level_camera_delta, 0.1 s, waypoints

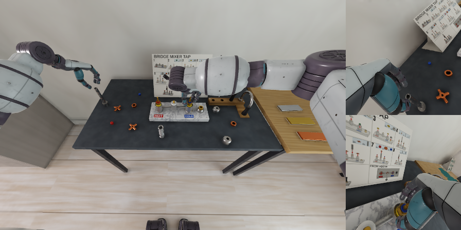R 105 515 517, 2 100 -1, 79 -1 62, 45, tips 21 25 153, 34 91 155, 9 91 155. L -491 433 589, 0 100 0, -38 0 -93, 34, tips 21 -31 153, 34 -85 155, 9 -85 154. Base. Head 1 52. Camera 1407, 0 78 62, 100 0 0

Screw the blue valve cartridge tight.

R501500499500470501501t500500500i500500500m500500500 L500500500501500500501t500500500i500501500m500501500 B500500500
